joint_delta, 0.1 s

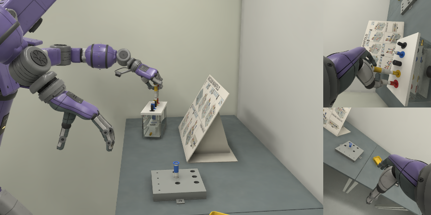R joints 37 147 -29 143 71 -12 68, 360 -324 240, 0 0 -100, 100 0 0, 96, tips 15 -12 123, 21 106 124, 4 106 125, -13 107 122. L joints 105 83 -82 84 118 -34 -74, 574 480 199, 51 22 -83, -63 75 -19, 14, tips 17 -26 106, 17 -67 108, 6 -43 68, -10 -41 62. Torso joints 418. Base. Camera 504 -1114 537, 5 96 -26, 100 -6 -2

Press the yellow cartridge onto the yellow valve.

R498503503499503501500500 L497498499498495496500503t499503500i500498500m500502508r500500503 B500500500
